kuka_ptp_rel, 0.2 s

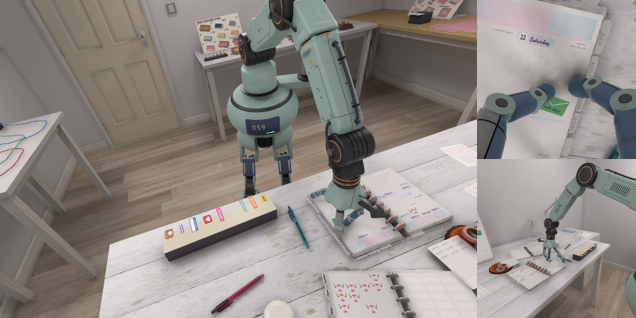R joints -19 52 84 -1 33 108, 535 206 781, 6 5 -100, 3 -100 -5, 80, tips 0 -11 147, 19 11 147, -96 55 128. Torso joints 280. Base. Camera 942 23 1353, -78 -14 -62, -6 99 -14

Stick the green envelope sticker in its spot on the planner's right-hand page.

PTP_REL {A1 0.21, A2 0.13, A3 -0.27, A4 0.97, A5 0.34, A6 -1.05}
GRIP(81.6)
SET_thumb({thumb_x 0.0, thumb_y -1.2, thumb_z 0.1})
SET_index({index_x -2.7, index_y -1.0, index_z -0.7})
